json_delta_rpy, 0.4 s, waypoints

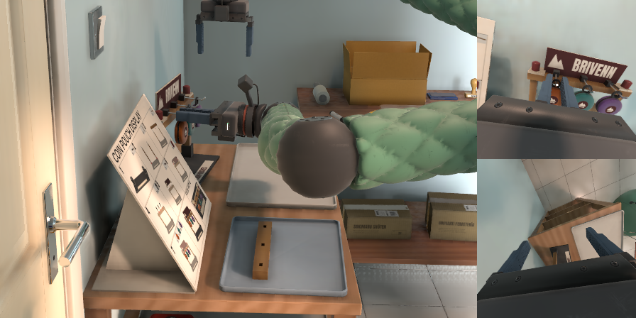R 831 -419 226, 0 0 -100, -100 9 0, 110. L 873 -70 157, 99 -10 2, -10 -99 -1, 17. Camera 597 1504 611, 10 -94 -33, -99 -10 1

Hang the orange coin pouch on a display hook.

{"right": {"position": {"x": -0.1, "y": 0.1, "z": 0.2}, "rotation": {"roll": -0.1, "pitch": 0.0, "yaw": 0.0}}, "left": {"position": {"x": 0.0, "y": -0.1, "z": 0.0}, "grip": 0.34}}
